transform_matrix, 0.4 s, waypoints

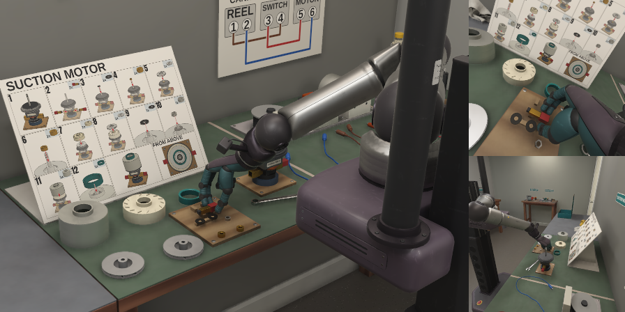R 515 47 31, 0 26 -97, 100 0 0, 23, tips 15 28 124, 24 65 126, 7 66 125, -10 40 66, -21 39 60. Base. Camera -594 898 808, 70 -57 -43, -63 -78 2
matrix: -0.001 1.000 -0.003 0.515 0.967 0.002 0.255 0.047 0.255 -0.003 -0.967 0.031; gripper: 0.023; thumb: 0.015 0.028 0.124; index: 0.024 0.065 0.126; middle: 0.007 0.066 0.125; ring: -0.010 0.040 0.066; little: -0.021 0.039 0.060
base: 0.000 0.000 0.000

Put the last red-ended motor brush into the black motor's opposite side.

matrix: -0.001 1.000 -0.002 0.515 0.967 0.002 0.254 0.047 0.254 -0.002 -0.967 0.030; gripper: 0.012; thumb: 0.015 0.033 0.124; index: 0.024 0.059 0.126; middle: 0.007 0.061 0.125; ring: -0.010 0.040 0.065
